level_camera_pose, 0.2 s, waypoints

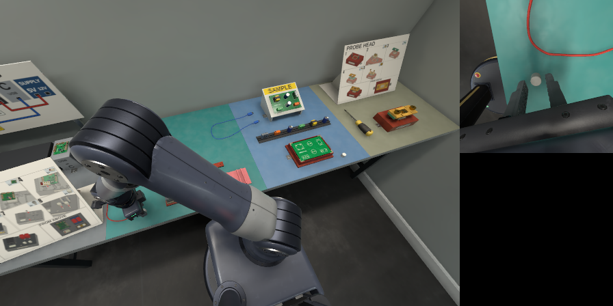R -339 702 196, 0 100 0, -54 0 84, 32. Base. Head -17 57. Camera 732, 0 84 55, 100 0 0
R415675299500600500446500584032 B500500500 E500500

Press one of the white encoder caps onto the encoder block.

R415679299
